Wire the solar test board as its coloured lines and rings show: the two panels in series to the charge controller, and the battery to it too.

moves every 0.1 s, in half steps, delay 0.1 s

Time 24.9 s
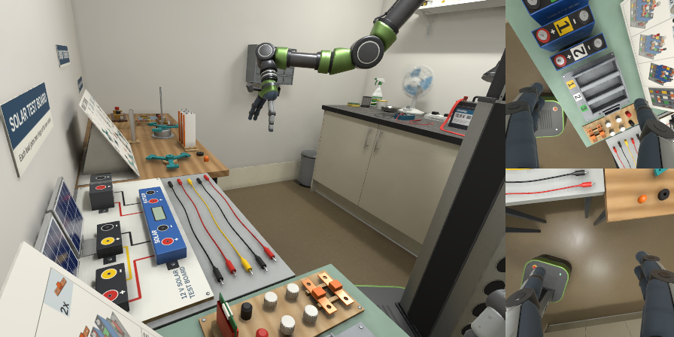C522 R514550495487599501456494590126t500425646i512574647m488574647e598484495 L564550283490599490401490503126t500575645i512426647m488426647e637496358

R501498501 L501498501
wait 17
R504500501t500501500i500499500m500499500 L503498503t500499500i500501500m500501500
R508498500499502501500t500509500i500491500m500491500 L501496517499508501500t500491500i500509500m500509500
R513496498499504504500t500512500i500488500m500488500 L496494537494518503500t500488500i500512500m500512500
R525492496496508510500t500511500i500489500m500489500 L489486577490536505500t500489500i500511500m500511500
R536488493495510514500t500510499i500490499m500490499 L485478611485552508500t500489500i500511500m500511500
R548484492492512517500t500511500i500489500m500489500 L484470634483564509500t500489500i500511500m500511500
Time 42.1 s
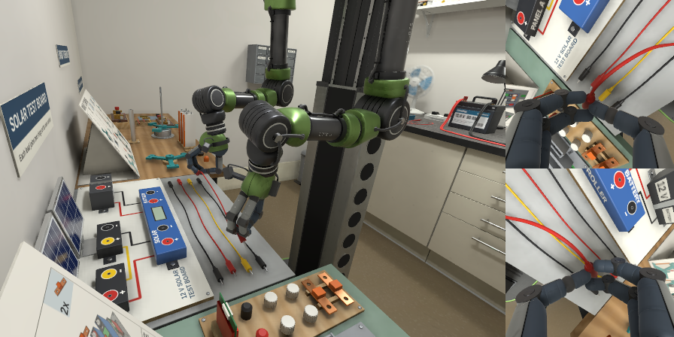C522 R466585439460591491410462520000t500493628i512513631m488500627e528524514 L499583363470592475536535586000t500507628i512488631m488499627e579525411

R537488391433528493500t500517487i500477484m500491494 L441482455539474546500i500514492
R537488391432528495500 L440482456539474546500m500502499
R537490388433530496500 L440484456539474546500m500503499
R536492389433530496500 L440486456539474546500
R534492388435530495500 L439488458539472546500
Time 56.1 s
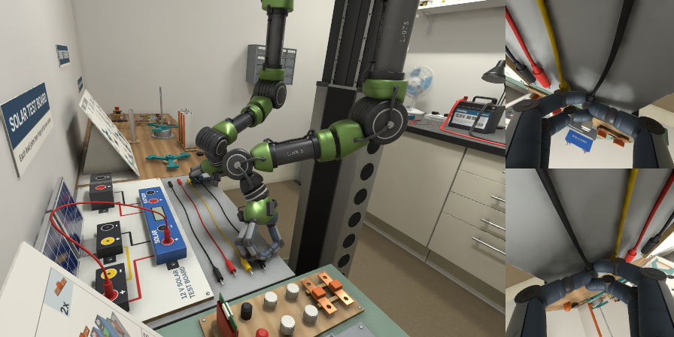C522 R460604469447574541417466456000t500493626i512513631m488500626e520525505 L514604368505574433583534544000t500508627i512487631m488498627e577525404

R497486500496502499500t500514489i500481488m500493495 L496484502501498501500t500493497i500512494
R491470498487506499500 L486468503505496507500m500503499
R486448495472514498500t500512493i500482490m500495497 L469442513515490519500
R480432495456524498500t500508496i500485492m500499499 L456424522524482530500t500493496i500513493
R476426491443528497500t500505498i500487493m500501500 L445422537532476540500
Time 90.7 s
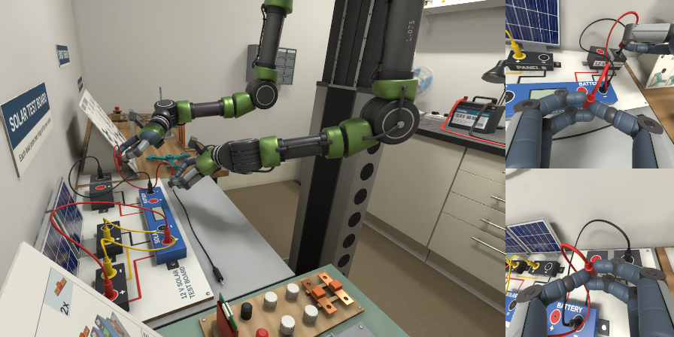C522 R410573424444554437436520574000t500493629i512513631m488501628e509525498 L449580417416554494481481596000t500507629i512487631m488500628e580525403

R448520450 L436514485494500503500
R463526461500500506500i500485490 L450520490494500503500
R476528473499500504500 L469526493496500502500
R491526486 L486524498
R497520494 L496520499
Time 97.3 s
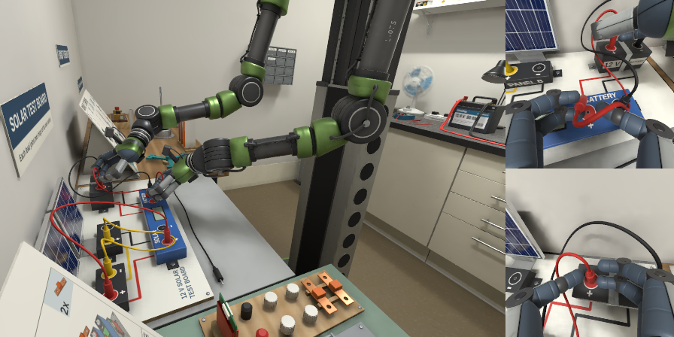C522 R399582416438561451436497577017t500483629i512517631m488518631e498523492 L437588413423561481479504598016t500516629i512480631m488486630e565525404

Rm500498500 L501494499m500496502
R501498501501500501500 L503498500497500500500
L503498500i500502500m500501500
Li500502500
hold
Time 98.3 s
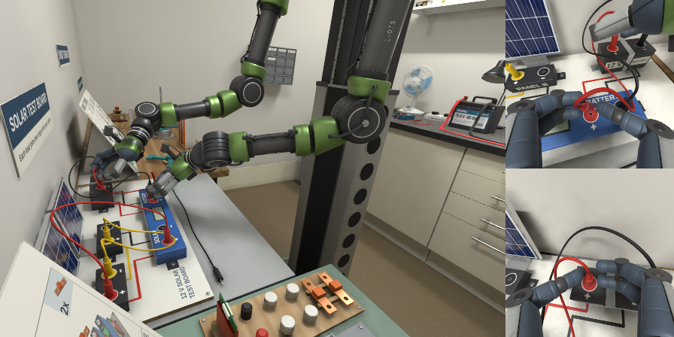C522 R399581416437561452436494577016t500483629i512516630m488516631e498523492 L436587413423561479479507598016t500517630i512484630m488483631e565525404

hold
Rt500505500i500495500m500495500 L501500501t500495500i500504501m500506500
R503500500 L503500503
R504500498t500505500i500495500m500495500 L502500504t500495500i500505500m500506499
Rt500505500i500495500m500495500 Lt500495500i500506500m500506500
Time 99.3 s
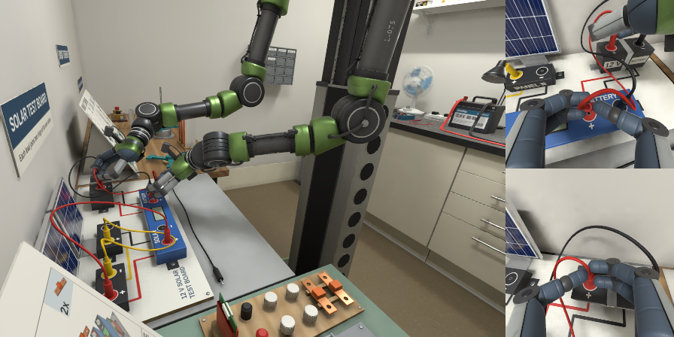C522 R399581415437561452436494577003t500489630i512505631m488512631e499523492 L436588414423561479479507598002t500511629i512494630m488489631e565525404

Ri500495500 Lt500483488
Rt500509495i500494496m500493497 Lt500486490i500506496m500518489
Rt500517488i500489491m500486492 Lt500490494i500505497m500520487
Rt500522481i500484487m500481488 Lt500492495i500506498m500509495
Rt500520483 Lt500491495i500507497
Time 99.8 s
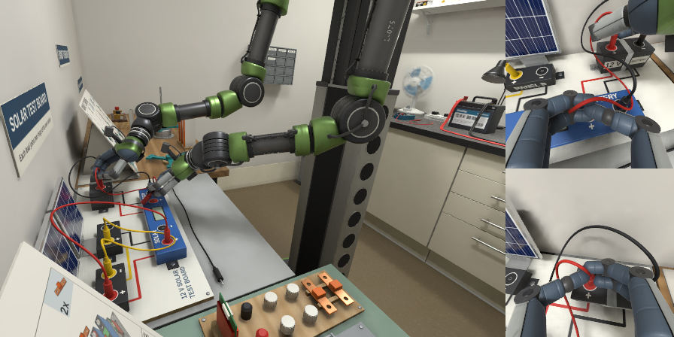C522 R399581415437561453436494577000t500492627i512499628m488512631e499523492 L436588414423561479479507598000t500502624i512498626m488499627e565525404

Ri500488491 Li500508497m500507496
R504500498500500500500 L503502500t500490494m500509495
R504504498 L503506500t500490493i500509496m500510494
Lt500489492i500510495
Lt500488492i500511495m500511493
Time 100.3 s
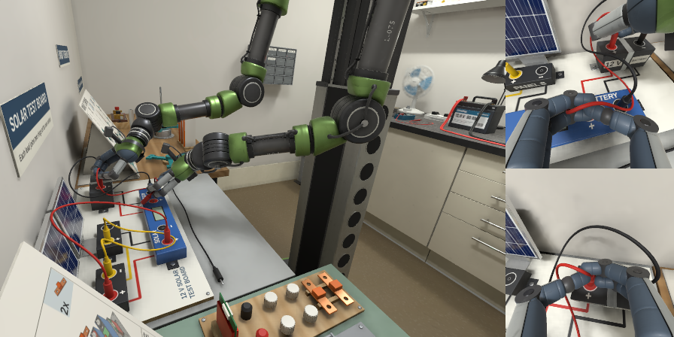C522 R399581415436561453436493577000t500493627i512497627m488513631e498523492 L436589414423561479479507598000t500501624i512499627m488499628e565525404

Lt500488491i500511494
R501498499500500500500 Lt500488491i500511494m500512492
Lt500487490i500511493
Li500512493m500513491
Lt500487489
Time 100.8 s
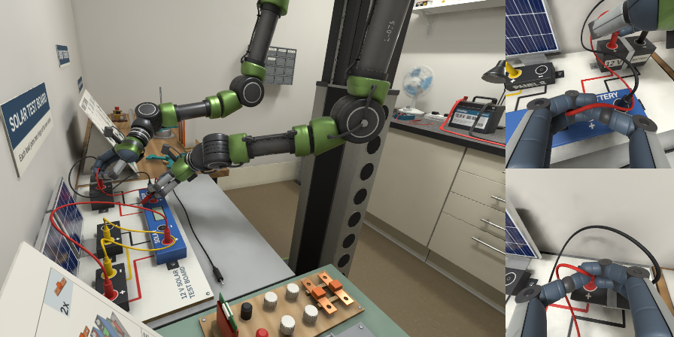C522 R399581415436561453436492577000t500493627i512497627m488513631e498523492 L436589414423561479479507598000t500499624i512500627m488499628e565525404

R503498500 Lt500486489m500513491
Lt500487490
Rt500518485i500490492 L503498500t500490493i500508495m500510494
R503500500t500513490i500495496m500484491 L507492501t500493496i500506497m500507496
Rt500501498i500508501m500494497 L511484502t500494497i500505498m500506497
Rt500491502i500516503m500503499 L526472504m500507496
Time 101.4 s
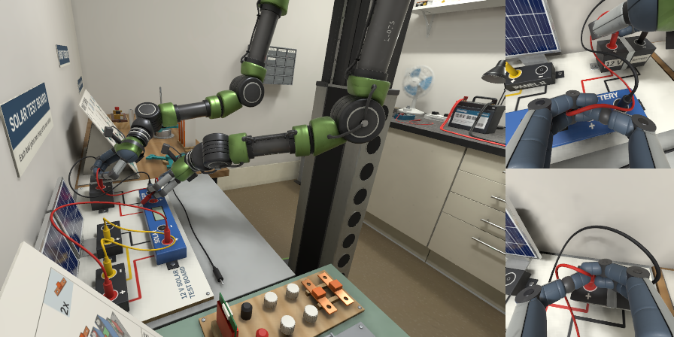C522 R399581415436561453436492577000t500493627i512498627m488512631e498523492 L437588414423561479479507598000t500499625i512501628m488500629e566525404

Rt500489503i500518503m500504500 L537462507501498499500t500492495i500507496m500508495
Rt500488503i500518503m500505500 L552462512504496496500t500490492i500509494m500510493
Rt500495502i500509502m500503501 L560468514505492491500t500488491i500511493m500512492
Rt500499500i500502500m500501500 L566482517507490490500t500486489i500512492m500513491
R501498501t500501500 L567490518508488488500t500485487i500513490m500515489
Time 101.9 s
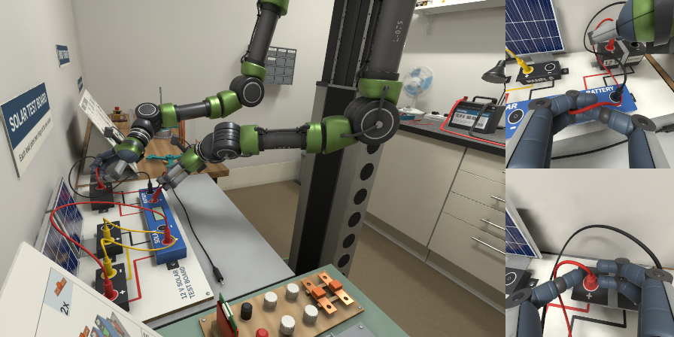C522 R399582415436561453436493577019t500481630i512518631m488517631e498523492 L446582416426564478476506597000t500499625i512501628m488500629e576525403

R507492507 L569500519509488487500t500484486i500514490m500516489
R516484512i500499500 L569504519509486487500
R534470525 L570512518509488487500
R551458539 L567516518509488487500
R571456559 L560520517508488488500t500485487
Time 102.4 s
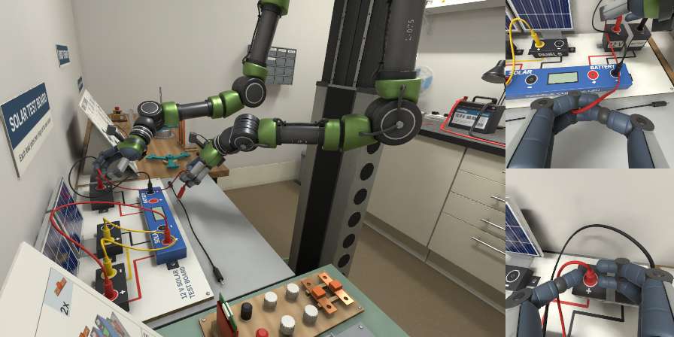C522 R402579418436561453436493577017t500482630i512517631m488517630e504524495 L460582419435572476468502595000t500497625i512503627m488501628e587524400

R583460575500496500500 L553522516507490490500i500512492
R589472589500490500500 L539520511i500512492
R591482596500484500500 L526514507m500513491
R592490598500482500500 L514508505501498499500
R591494596500480500500
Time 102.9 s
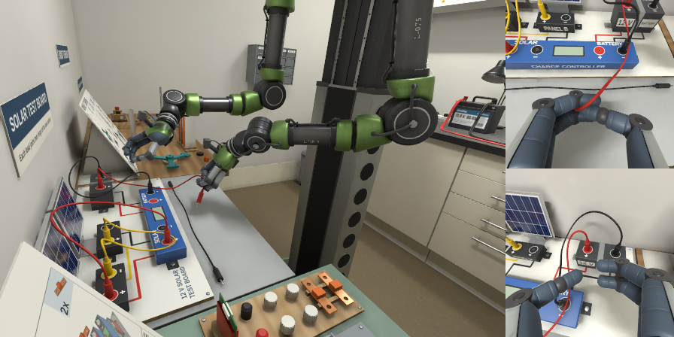C522 R420572435439561449432493573017t500482630i512517631m488517630e525525503 L470587422440576476463500593000t500496624i512505627m488503627e591523398

R578496598499480501500 L504502501
R561498602499482501500
R539500603500484500500
R522500601500484500500
R509500582500488500500
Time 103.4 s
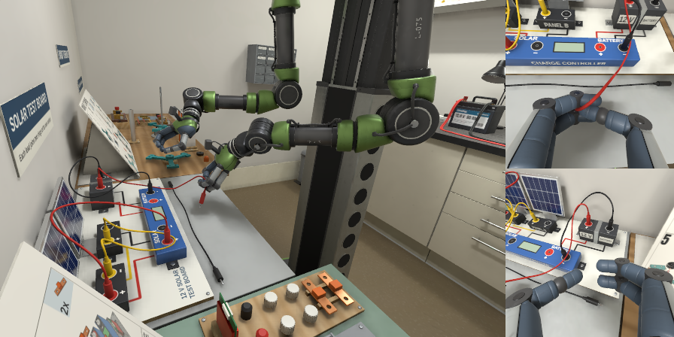C522 R434571456447561441423493563017t500482630i512517631m488517630e535524501 L470587422441577476462500593000t500495624i512505626m488504627e591523397

R503500559500492500500
R500502533
hold
Lt500487489
R501498501
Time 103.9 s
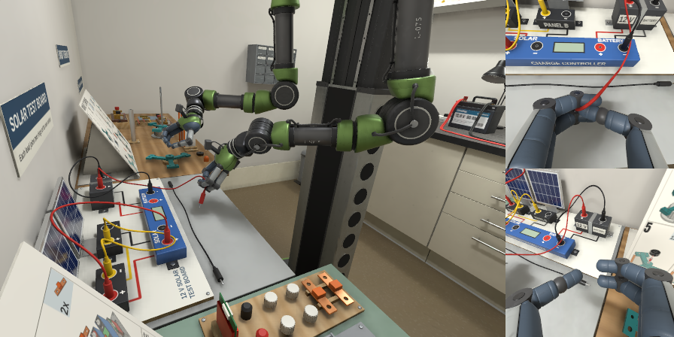C522 R435571466449561439420493559017t500482630i512517631m488517630e533524499 L470587422441577476462500593000t500495623i512506626m488504627e591523397

hold
hold
Lt500488490i500510493m500512492
Lt500491493i500508495m500509494
Lt500494496i500505497m500507496
R501500499 Lt500497498i500503498m500504498
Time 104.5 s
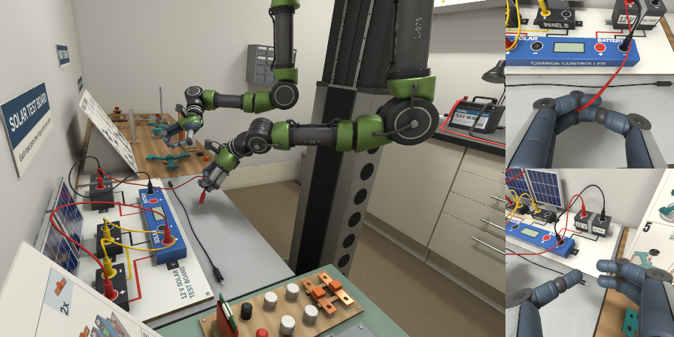C522 R435571466449561439420493559017t500482630i512517631m488517630e533524499 L470587422441577476462500593000t500495624i512505627m488504627e591523398

Lt500495497i500504497m500506497
Lt500493494i500506495m500507495
Lt500491492i500508494m500509493
Lt500489490i500510493m500511492
Lt500487489i500511492m500512491
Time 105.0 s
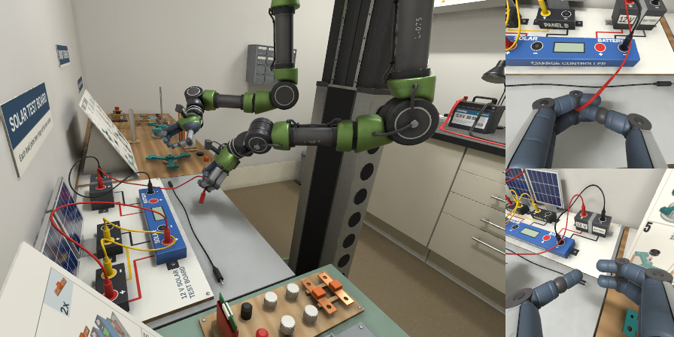C522 R435572466449561439420493559017t500482630i512517631m488517630e533524499 L470587422441577476462500593000t500495624i512505627m488504627e591523398

Lt500487488i500511492m500513491
Li500511492m500512491
Lt500490491i500509494m500510493
L504504498500496500500t500493494i500506496m500507495
L506508497501492499500t500496497i500503498m500504497
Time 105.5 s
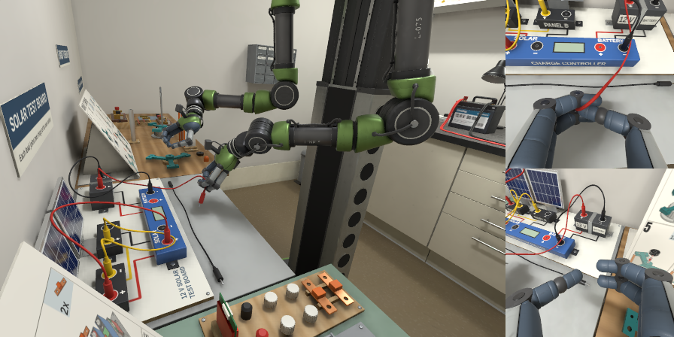C522 R435572466449561439420493559017t500482630i512517631m488517630e533524499 L470587422441577476462500592000t500494624i512506627m488505627e591523397

L510518495503480497500t500497499i500502499m500503499
L511524494504472496500
L514530494504466493500t500495496i500505496m500506496
L512530492504464493500t500492494i500507495m500508495
L510530495505462494500t500491492i500508494m500509493
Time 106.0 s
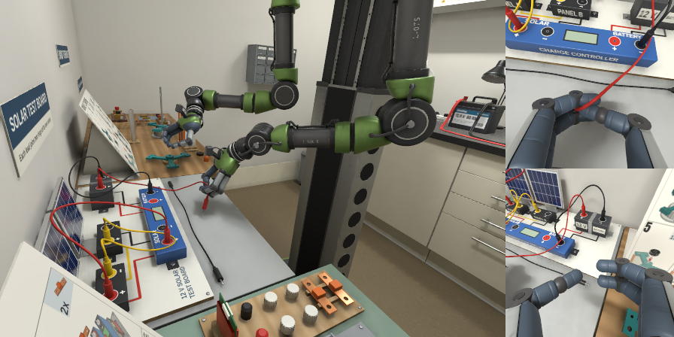C522 R435571466449561439420493559017t500482630i512517631m488517630e533524499 L473593421449580467445500584000t500495625i512505628m488504628e588523396

L506530497505462494500t500489490i500510493m500511492
L499530501505464494500t500488488i500511491m500512490
L488528508505466494500t500491492i500508494m500509493
L481526512505472494500t500494495i500505496m500506496
L473522518505480494500t500497499i500502499m500503499
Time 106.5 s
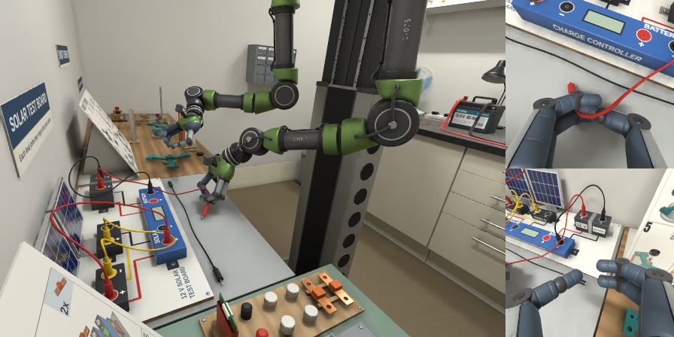C522 R435571466449561439420493559017t500482630i512517631m488517630e533524499 L472599421463583458426500567000t500494624i512505627m488505627e580525398

L473518518504490493500
L475514518
L482510514
L488506510m500504497
hold
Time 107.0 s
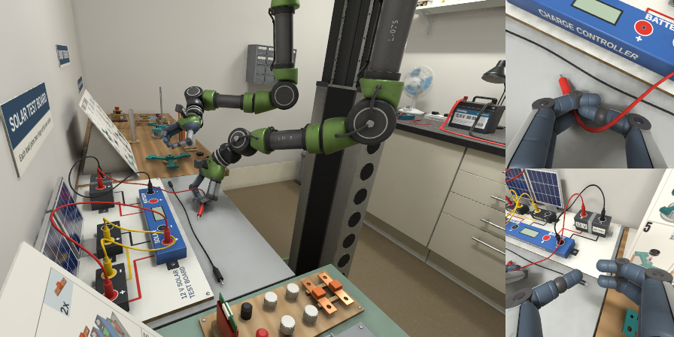C522 R435572466449561439420493559017t500482630i512517631m488517630e533524499 L467602424467585458423501563000t500495625i512504628m488504628e572525402

Lt500495496i500505497m500506496
Lt500493494i500507495m500507495
Lt500491492i500508494m500509493
Lt500489490i500510492m500510492
Lt500487488i500511491m500512490
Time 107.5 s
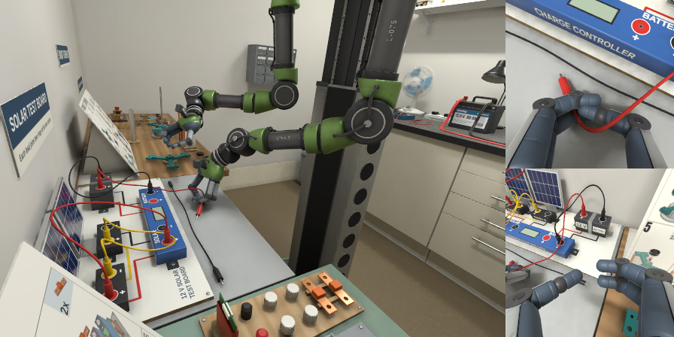C522 R435572466449561439420493559017t500482630i512517631m488517630e533524499 L466602425467585458423501563000t500494624i512505627m488505627e572525402

Li500511491
Lt500494493i500505495m500506495
Lt500513502i500487502m500488502
Lt500528506i500473504m500473504
Lt500531507i500468505m500468505
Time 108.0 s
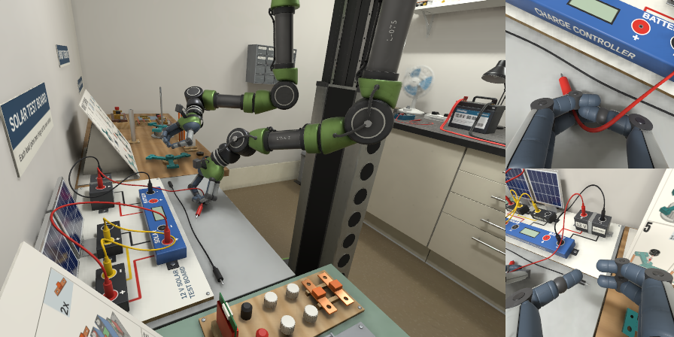C522 R435572466449561439420493559017t500482630i512517631m488517630e533524499 L466602425467585458423501563000t500498621i512502624m488502624e572525402

Li500470506m500470506
Lt500519503i500477502m500481502
Li500489500m500493500
Li500493500m500496500
hold
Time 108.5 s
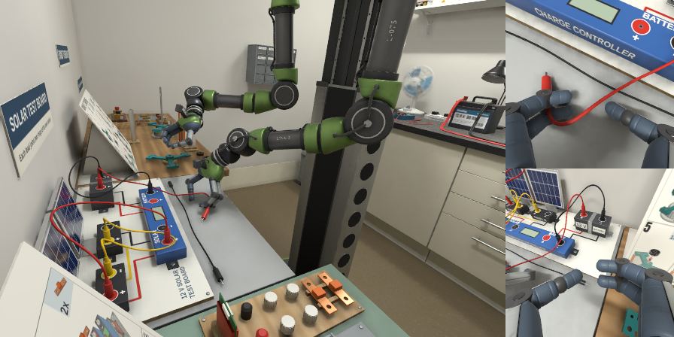C522 R435572466449561439420493559017t500482630i512517631m488517630e533524499 L466602425467585458423501563043t500529629i512468630m488471631e572525402

Li500499500m500499500
Li500502500m500501500
Li500503500
Li500504500
hold
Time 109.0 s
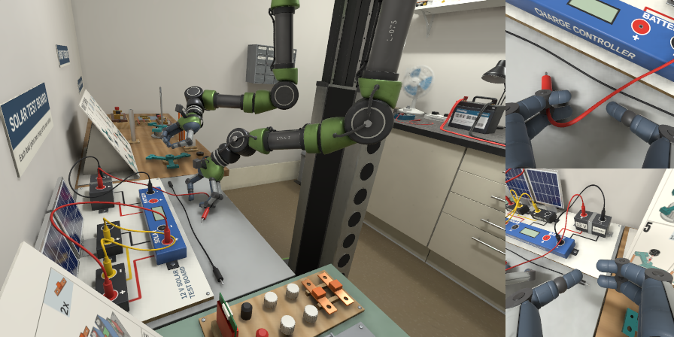C522 R435572466449561439420493559017t500482630i512517631m488517630e533524499 L466602425467585458423501563043t500530629i512470630m488471631e572525402

hold
L503498500
L503494497
L504490496
L505486494
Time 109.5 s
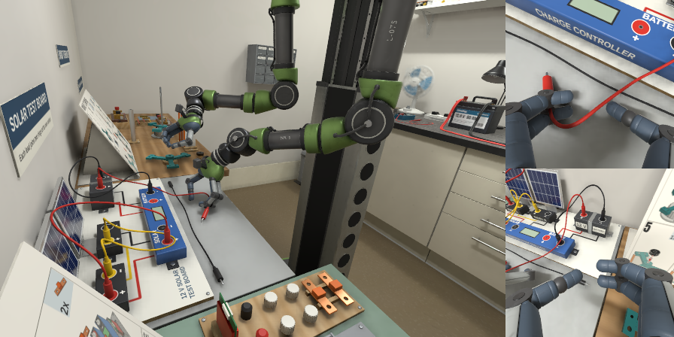C522 R435572466449561439420493559017t500482630i512517631m488517630e533524499 L466602424467585458423501563042t500530629i512471630m488471631e572525402

L508480494
L510476495
L513472495
L513474498
L510478498
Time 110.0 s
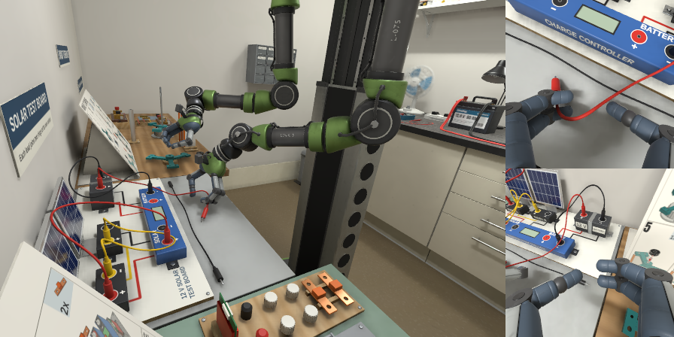C522 R435572466449561439420493559017t500482630i512517631m488517630e533524499 L468597423467585459423501563042t500530629i512471630m488471631e575525400

L506486500
hold
hold
hold
L506498497t500506504i500494504m500494504
L510498495t500508507i500492507m500492507
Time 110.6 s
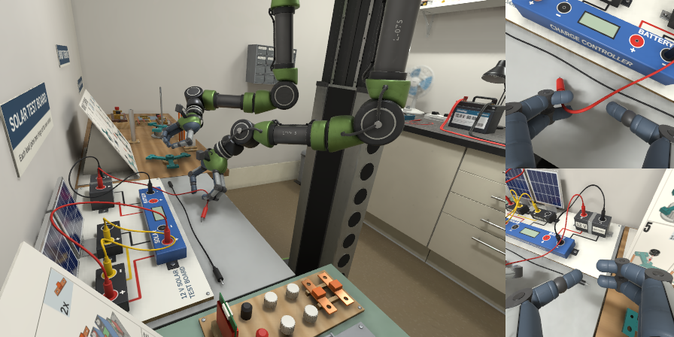C522 R435572466449561439420493559017t500482630i512517631m488517630e533524499 L469595423467585458423501563044t500531630i512470631m488470632e576525400

L514498494
L517496494m500497503
L521492495
L522486496
L523480502
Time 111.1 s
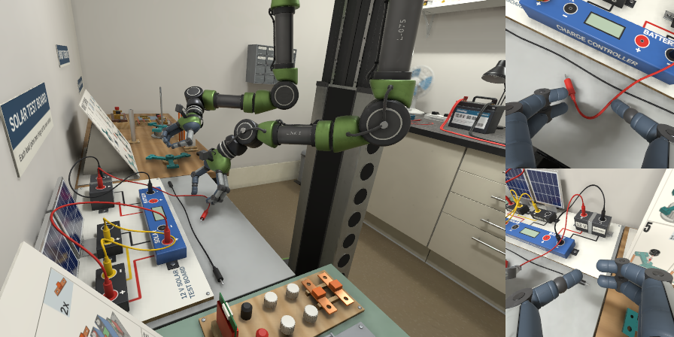C522 R435572466449561439420493559017t500482630i512517631m488517630e533524499 L472594422467585458423501563058t500538636i512463637m488463637e580525398

L522472506
L519468512
L515466513
L512472511
L508478510
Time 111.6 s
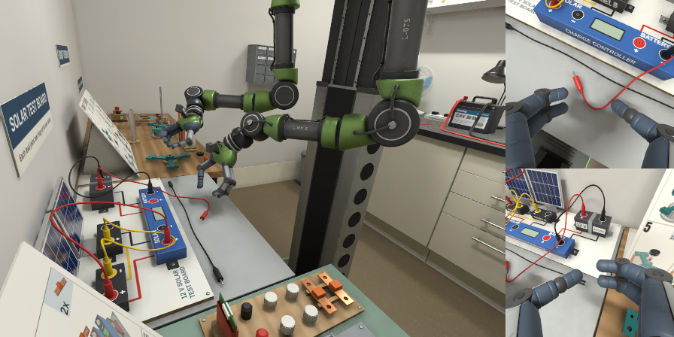C522 R435572466449561439420493559017t500482630i512517631m488517630e533524499 L476588424467585458423501564058t500538636i512463637m488463637e583524396

L506488505
hold
hold
hold
L503498497497506497500t500492493i500508493m500508493
L501498493494516492500t500488493i500512493m500512493
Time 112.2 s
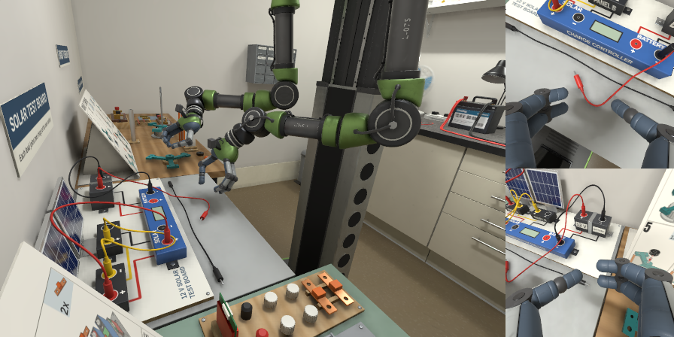C522 R435572466449561439420493559017t500482630i512517631m488517630e533524499 L476587425467585458423502564054t500536635i512465636m488465636e583524396

L499500486485532481500t500489495i500511495m500511495
L499502480479546473500t500491498i500509498m500509498
L498502479473556467500t500488499i500512499m500512499
L499502480472560466500t500493497i500505498m500505498
L498502482470560465500t500498500i500502500m500502500
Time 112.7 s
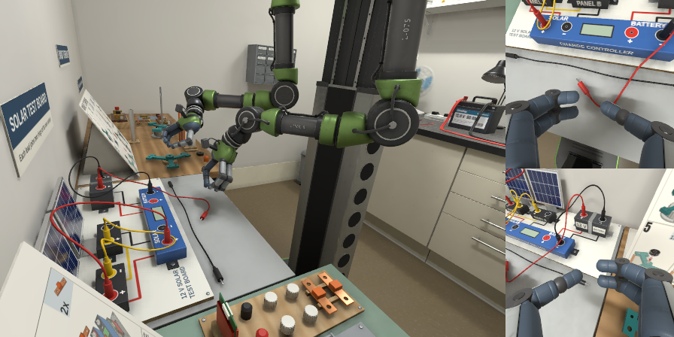C522 R435572466449561439420493559017t500482630i512517631m488517630e533524499 L476587421469584456449525582020t500519629i512481630m488482630e581525398

L499502483470560465500t500498500i500501500m500502500
L498502485470560465500t500489495i500508497m500509497
L499504483471560463500t500498501i500502501m500503501
L498504485471560463500t500496498i500503499m500503499
L499504486471560463500t500491495i500508497m500508497
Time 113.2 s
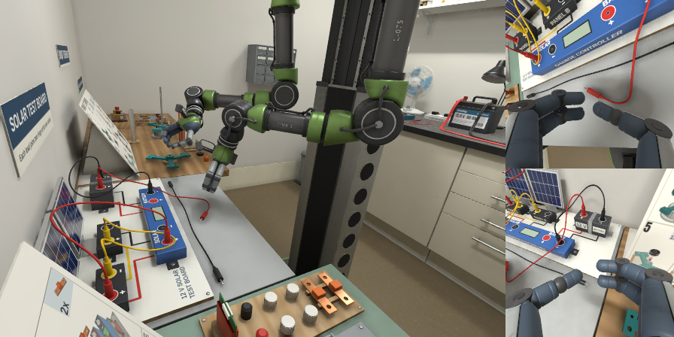C522 R435572466449561439420493559017t500482630i512517631m488517630e533524499 L475588417471582451498551586012t500514628i512485630m488486630e574525402

L501504487472560466500t500502502i500501501m500500501
L499504489472560466500
L502506489470560465500
L501506490470560465500
L501506490470560465500
